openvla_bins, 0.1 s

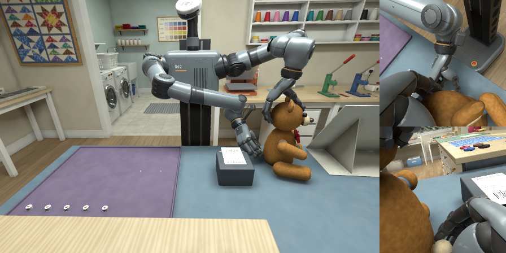R 297 106 789, 66 75 2, -42 40 -81, 21, tips 13 28 123, 25 64 125, 6 67 124, -14 43 56. L 357 -51 694, 47 85 26, 84 -33 -44, 96, tips 19 14 121, 29 -102 124, 6 -105 124, -17 -97 122. Base. Camera 469, -2 -91 -42

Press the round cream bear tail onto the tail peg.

128 129 128 128 128 128 17 128 128 128 128 128 128 128 128 128 128 128 128 128 128 128 128 128 128 231 128 128 128 128 128 128 128 128 128 128 128 128 128 128 128
